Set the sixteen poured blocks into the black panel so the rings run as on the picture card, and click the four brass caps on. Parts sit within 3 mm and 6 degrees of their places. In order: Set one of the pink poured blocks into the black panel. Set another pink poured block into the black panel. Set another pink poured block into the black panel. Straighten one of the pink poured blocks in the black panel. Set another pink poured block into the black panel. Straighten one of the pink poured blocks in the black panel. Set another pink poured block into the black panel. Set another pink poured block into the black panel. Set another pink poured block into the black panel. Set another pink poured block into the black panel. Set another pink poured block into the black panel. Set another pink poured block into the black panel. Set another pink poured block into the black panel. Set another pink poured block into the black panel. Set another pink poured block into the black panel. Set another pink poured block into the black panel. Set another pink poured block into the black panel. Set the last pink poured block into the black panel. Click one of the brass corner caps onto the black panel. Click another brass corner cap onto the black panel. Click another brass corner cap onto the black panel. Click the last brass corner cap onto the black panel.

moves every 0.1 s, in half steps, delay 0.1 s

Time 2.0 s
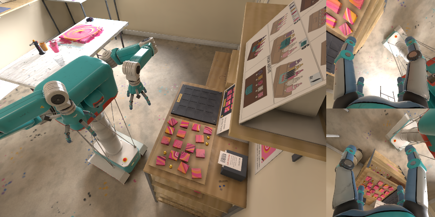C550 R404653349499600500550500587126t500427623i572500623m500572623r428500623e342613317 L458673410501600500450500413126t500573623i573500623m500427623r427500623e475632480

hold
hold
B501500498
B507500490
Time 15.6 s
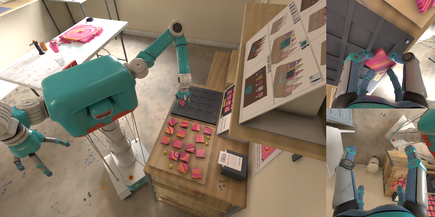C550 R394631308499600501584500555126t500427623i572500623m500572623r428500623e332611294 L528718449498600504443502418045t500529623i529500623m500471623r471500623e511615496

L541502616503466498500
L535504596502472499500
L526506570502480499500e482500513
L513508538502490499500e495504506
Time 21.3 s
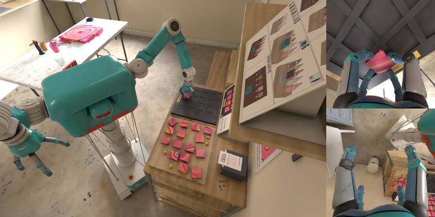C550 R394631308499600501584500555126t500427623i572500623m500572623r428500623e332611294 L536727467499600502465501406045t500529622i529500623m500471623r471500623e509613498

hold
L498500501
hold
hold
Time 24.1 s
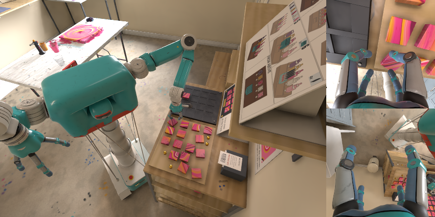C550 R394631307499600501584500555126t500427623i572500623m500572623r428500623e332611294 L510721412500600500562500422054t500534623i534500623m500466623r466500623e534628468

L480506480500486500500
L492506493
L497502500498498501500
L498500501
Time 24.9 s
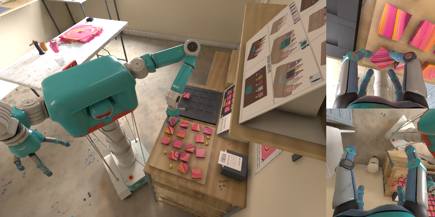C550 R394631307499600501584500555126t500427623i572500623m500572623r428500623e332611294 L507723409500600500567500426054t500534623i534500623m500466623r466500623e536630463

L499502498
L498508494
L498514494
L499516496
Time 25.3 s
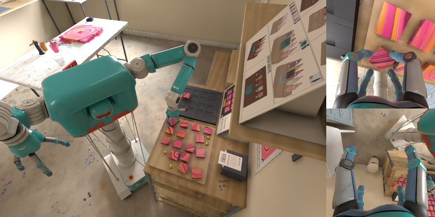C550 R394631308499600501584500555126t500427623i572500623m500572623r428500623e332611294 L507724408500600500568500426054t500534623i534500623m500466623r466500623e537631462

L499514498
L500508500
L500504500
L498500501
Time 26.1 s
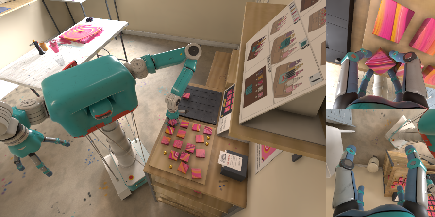C550 R394631308499600501584500555126t500427623i572500623m500572623r428500623e332611294 L507727407500600500568500426053t500533623i533500623m500467623r466500623e538634460

Lt500494500i496500500m500505500r504500500
Lt500499500i496500500m500502500r504500500
Li501500500m500500499r504500500
Lt500495498i496500499m500505498r503500499
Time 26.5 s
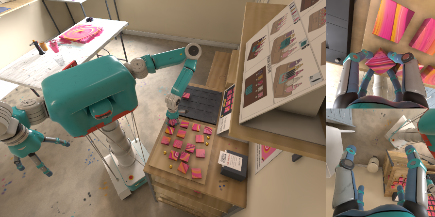C550 R394631307499600501584500555126t500427623i572500623m500572623r428500623e332611294 L507727407500600500567500426048t500530624i531500623m500469623r470500623e538634460

Lt500491497i491500497m500511497r508500497
Lt500488496i485500495m500516495r513500495
L500496500r512500496
L500488500i487500496
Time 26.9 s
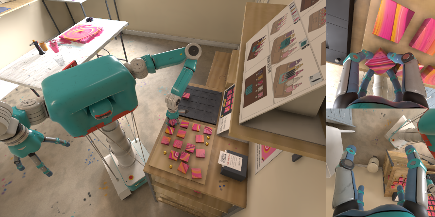C550 R394631307499600501584500555126t500427623i572500623m500572623r428500623e332611294 L507727407500600500567500426045t500529623i530500623m500470623r471500622e538634460

L501476502500502500500m500514496
L505466504500504500500
L513460508500508500500
L536468518500518500500
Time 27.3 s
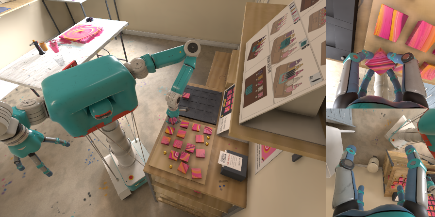C550 R394631307499600501584500555126t500427623i572500623m500572623r428500623e332611294 L508721408500600500565500424045t500529623i530500623m500470623r471500622e536630464

L564478530503528500500
L588488539504540502500
L603496546502548503500
L610498548501552502500
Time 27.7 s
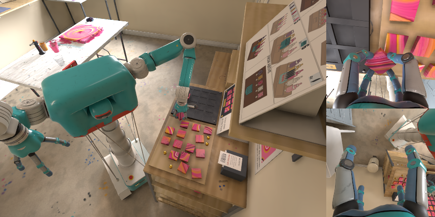C550 R394631308499600501584500555126t500427623i572500623m500572623r428500623e332611294 L527719416499600502541502409045t500529623i530500623m500470623r471500622e530625475

L613496549501554502500
L612496552502554503500
L611498550502554503500
L611500550501554502500
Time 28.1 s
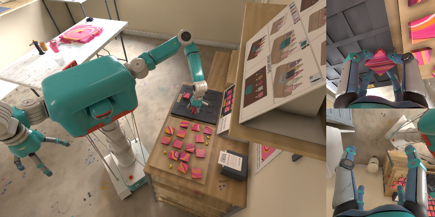C550 R394631308499600501584500555126t500427623i572500623m500572623r428500623e332611294 L552719426498600504502504400045t500529623i530500623m500470623r471500622e528624479

L607504548501552502500
L594508543501546502500
L574512533501538502500e517512473
L545514521501524502500
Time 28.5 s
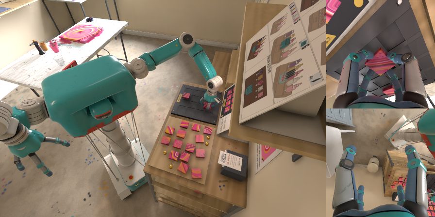C550 R394631308499600501584500555126t500427623i572500623m500572623r428500623e332611294 L573721435497600505469504405045t500529623i530500623m500470623r471500622e531626475

L524512509500512500500
L508510507
L501506502
hold
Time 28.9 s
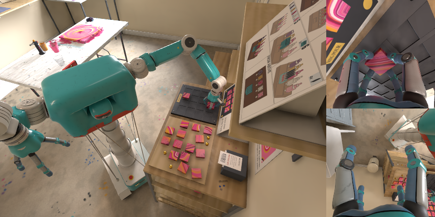C550 R394631308499600501584500555126t500427623i572500623m500572623r428500623e332611294 L576724436497600505464504407045t500529623i530500623m500470623r471500622e533628473

hold
hold
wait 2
L499500498
L498502497
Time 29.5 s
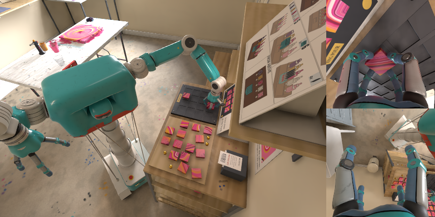C550 R394631308499600501584500555126t500427623i572500623m500572623r428500623e332611294 L576724436498600505464504407045t500529623i530500623m500470623r471500622e533628472

L496504495
L496504495
L499504498
L500504500
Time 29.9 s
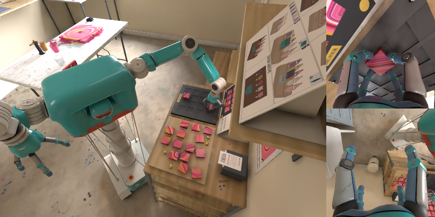C550 R394631308499600501584500555126t500427623i572500623m500572623r428500623e332611294 L575725435497600505464504407045t500529623i530500623m500470623r471500622e533629472

L499504498
L500502497499500498500
L500502500493500498500
L498504504489500495500
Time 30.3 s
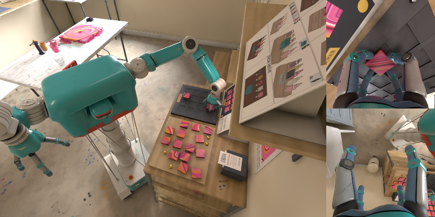C550 R394631307499600501584500555126t500427623i572500623m500572623r428500623e332611294 L576727435498600504464503407045t500528623i530500623m500470623r471500622e533629472

L498502504492500496500
hold
hold
Lt500492498i490500497m501511497r509500498
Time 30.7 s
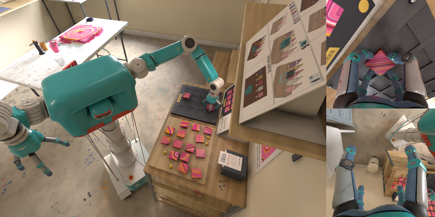C550 R394631308499600501584500555126t500427623i572500623m500572623r428500623e332611294 L575727435500600500464500407046t500529623i530500623m500470623r470500623e532629473

Lt500497499i497500499m500504499r503500499
Lt500501500i501500500m500499500r499500500
Lt500502500i502500500m500498500r498500500
Lt500503500i503500500m500497500r497500500
Lm500497500r497500500
Lt500503500m500498500r499500500
Lr499500500
hold
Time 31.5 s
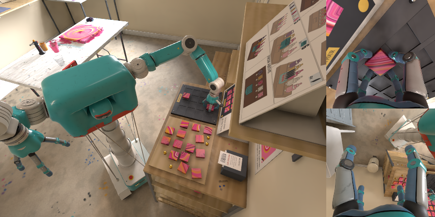C550 R394631308499600501584500555126t500427623i572500623m500572623r428500623e332611294 L575727435500600500464500407054t500534623i534500623m500466623r467500623e533629473

L500494500r499500500
L498490501
L498484501
L500478500
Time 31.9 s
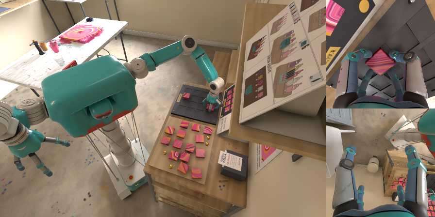C550 R394631307499600501584500555126t500427623i572500623m500572623r428500623e332611294 L575726435500600500464500407055t500534623i534500623m500466623r466500623e532628474

L496472495
L491470484500498500500
L479476458500494500500
L467484428500492500500
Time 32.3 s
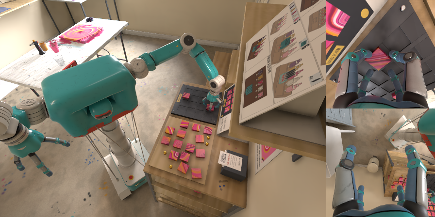C550 R394631308499600501584500555126t500427623i572500623m500572623r428500623e332611294 L573720430500600500466500406055t500534623i534500623m500466623r466500623e531626474

L457492400500490500500
L448496385500486500500
L444498377500486500500e525510429
L444498377500486500500
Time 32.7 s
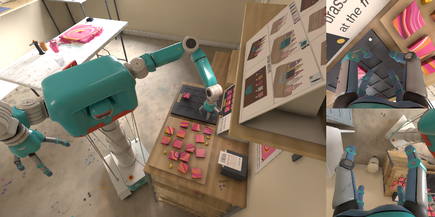C550 R394631308499600501584500555126t500427623i572500623m500572623r428500623e332611294 L562720406500600500475500403055t500534623i534500623m500466623r466500623e536628463

L443500375500486500500
L444502380500486500500
L451504397500486500500
L460506418498490501500
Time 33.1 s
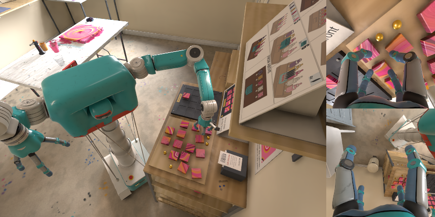C550 R394631307499600501584500555126t500427623i572500623m500572623r428500623e332611294 L550720381500600501485501401055t500534623i534500623m500466623r466500623e539632444

L475506449497494500500
L487506475
L494504492500498500500
L500502500
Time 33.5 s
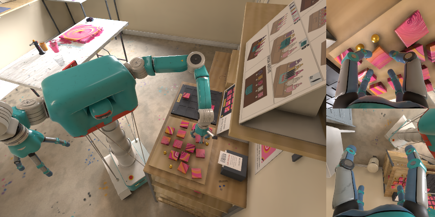C550 R394631307499600501584500555126t500427623i572500623m500572623r428500623e332611294 L546722373500600500488500401055t500534623i534500623m500466623r466500623e540634437

hold
hold
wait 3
L500502503
L499508506
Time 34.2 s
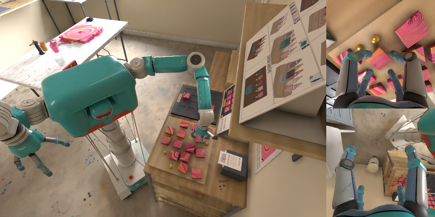C550 R394631307499600501584500555126t500427623i572500623m500572623r428500623e332611294 L547723373500600500489500401055t500534623i534500623m500466623r466500623e540635437

L499514506
L501516504
L500514503
L500510503
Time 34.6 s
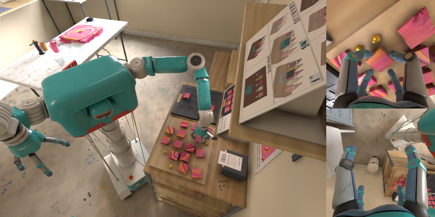C550 R394631307499600501584500555126t500427623i572500623m500572623r428500623e332611294 L547726374500600500489500401055t500534623i534500623m500466623r466500623e540637437

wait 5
L500496500
hold
hold
hold
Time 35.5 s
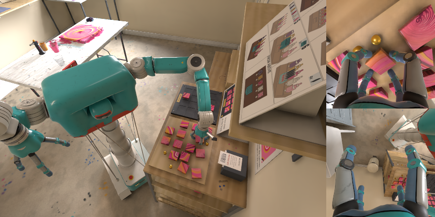C550 R394631307499600501584500555126t500427623i572500623m500572623r428500623e332611294 L547727374500600500489500401055t500534623i534500623m500466623r466500623e540637436

Lt500495500i496500501m500505500r504500501
hold
Lt500495500i495500500m500505500r504500500
Lt500497500i494500500m500501500r506500500
Lt500498499i497500499m500502499r503500499
Lt500495498i492500498m500508498r507500498
Lt500491497i487500496m500513496r512500496
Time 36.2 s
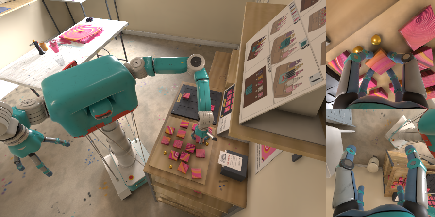C550 R394631307499600501584500555126t500427623i572500623m500572623r428500623e332611294 L547727374500600500489500401047t500530623i530500624m500469623r470500624e540637436

Lt500490497i485500495m500515496r515500495
L498492501
L498482501
L501470504
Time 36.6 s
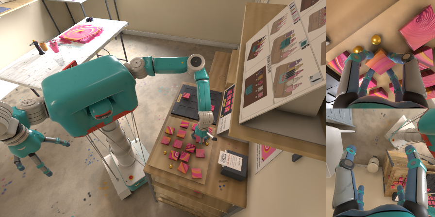C550 R394631307499600501584500555126t500427623i572500623m500572623r428500623e332611294 L547727374500600500489500401045t500529623i529500623m500470623r471500623e540637437

L502460509500498500500r514500495
L506462528500490500500
L513474558500478500500
L519484583498468501500e494476569
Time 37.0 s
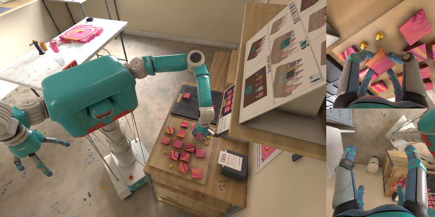C550 R394631307499600501584500555126t500427623i572500623m500572623r428500623e332611294 L548720377500600500492500400045t500529623i529500623m500470623r471500623e540633441

L524492604500460503500e488474581
L528496616500456503500
L528498619500456503500
L529496618501456502500
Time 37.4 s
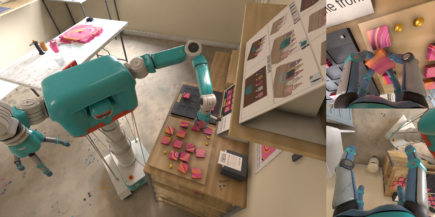C550 R394631307499600501584500555126t500427623i572500623m500572623r428500623e332611294 L554718401498600499525499403045t500529623i529500623m500470623r471500623e536627464

L529496620501454502500
L528498619501454502500
L529498620501454502500
L530496619501454502500
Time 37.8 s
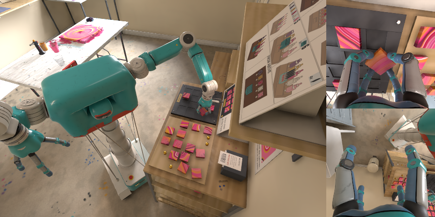C550 R394631307499600501584500555126t500427623i572500623m500572623r428500623e332611294 L560718424497600499553500415045t500529623i529500623m500470623r471500623e530624476

L530496619501456502500
L529498618501456502500
L528502619502454503500
L526506610501458502500
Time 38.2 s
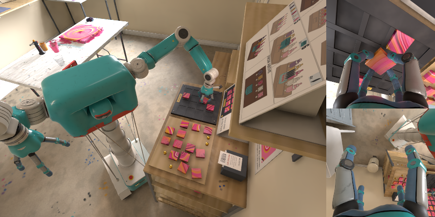C550 R394631308499600501584500555126t500427623i572500623m500572623r428500623e332611294 L568719453496600498581503442045t500529623i529500623m500470623r471500623e522620487

L522510591501466502500
L515512564501476502500
L509514536500486500500
L505512516
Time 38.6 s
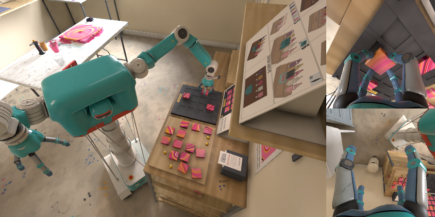C550 R394631308499600501584500555126t500427623i572500623m500572623r428500623e332611294 L572722470495600498593504463045t500529623i529500623m500470623r471500623e522621488

L502508506
L500504500
hold
hold
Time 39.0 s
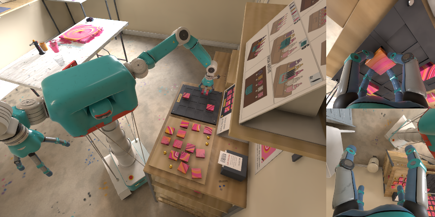C550 R394631308499600501584500555126t500427623i572500623m500572623r428500623e332611294 L573724471495600498593504464045t500529623i529500623m500470623r471500623e523622487

hold
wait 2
L497500500
L496504498500498500500
L498506497
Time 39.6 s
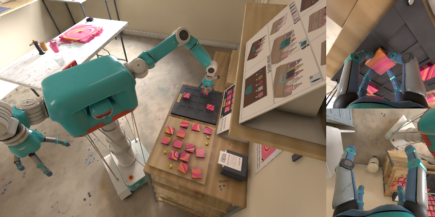C550 R394631308499600501584500555126t500427623i572500623m500572623r428500623e332611294 L572724471495600498593504464045t500529623i529500623m500470623r471500623e523622487

L498504497
L499504498
L498504501
L501504502
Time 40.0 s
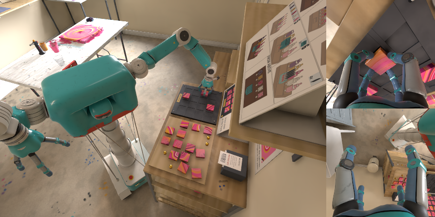C550 R394631308499600501584500555126t500427623i572500623m500572623r428500623e332611294 L572726471495600498593504464045t500529623i529500623m500470623r471500623e524622486

L502502503500500497500
L500504503504500492500
L496504501506500491500
L497500500502500493500
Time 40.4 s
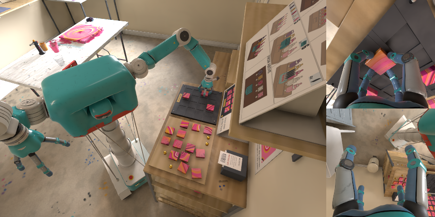C550 R394631308499600501584500555126t500427623i572500623m500572623r428500623e332611294 L572727471499600500593501464045t500529623i529500623m500470623r471500623e523622486

hold
hold
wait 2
Lt500495499i493500498m500507498r507500499
Lt500499500i499500500m500501500r501500500
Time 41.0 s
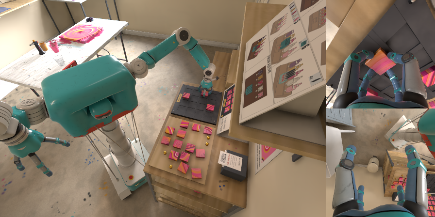C550 R394631308499600501584500555126t500427623i572500623m500572623r428500623e332611294 L572727471500600500593500464045t500529623i529500623m500470623r471500623e523622487

L502498499t500501500i501500500m500499500r499500500
Lt500503500i503500500m500497500r497500500
Lt500504500i504500500m500496500r496500500
Lm500497500
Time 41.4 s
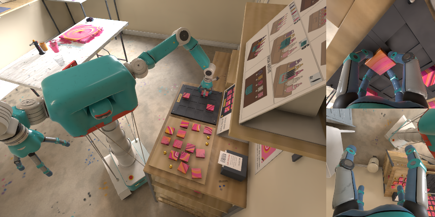C550 R394631308499600501584500555126t500427623i572500623m500572623r428500623e332611294 L572727470500600500593500464052t500532623i533500624m500467623r468500623e523622486

L498498501
hold
L498496501
L498492501
L500488500
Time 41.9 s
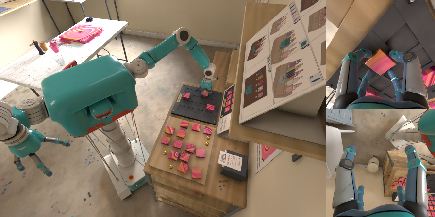C550 R394631308499600501584500555126t500427623i572500623m500572623r428500623e332611294 L572727470500600500593500464055t500534624i534500624m500466623r466500624e523622487

L500484500
L496476498
L491470494
L480470480
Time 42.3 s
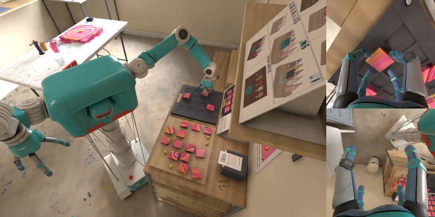C550 R394631308499600501584500555126t500427623i572500623m500572623r428500623e332611294 L572723470500600500593500464055t500534624i534500624m500466623r466500624e521620489

L462478458e481492519
L443488435e485496516
L428496419
L420498412
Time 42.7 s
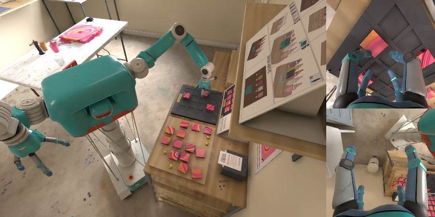C550 R394631308499600501584500555126t500427623i572500623m500572623r428500623e332611294 L562719459501600500593499464055t500534624i534500624m500466623r466500624e517618492

L417500407500502500500
L417500404
L419498406
L417498407500500503500
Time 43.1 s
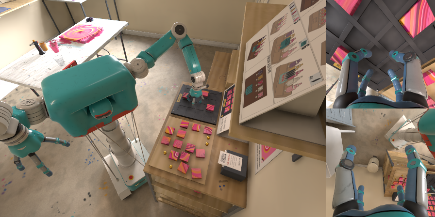C550 R394631308499600501584500555126t500427623i572500623m500572623r428500623e332611294 L543719438501600500593499463055t500534624i534500624m500466623r466500624e521619488

L415500404
L417500404
L417498404500502500500
L416498406e550534409
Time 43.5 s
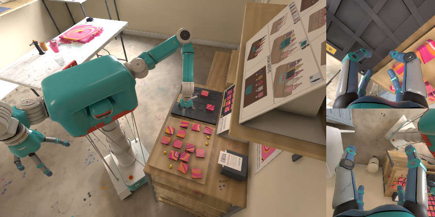C550 R394631308499600501584500555126t500427623i572500623m500572623r428500623e332611294 L525720418500600500593500462055t500534624i534500624m500466623r466500624e531625475

L416500406e547534391
L424502414e538532393
L436506430498500501500e523532403
L454508452
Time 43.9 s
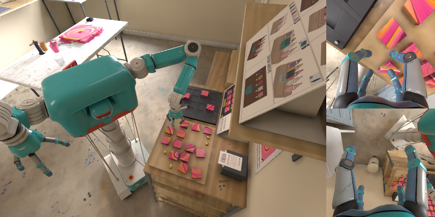C550 R394631307499600501584500555126t500427623i572500623m500572623r428500623e332611294 L507720398500600501592500461055t500534624i534500624m500466623r466500624e539633452

L473506473
L487506489500500500500
L496504498
hold
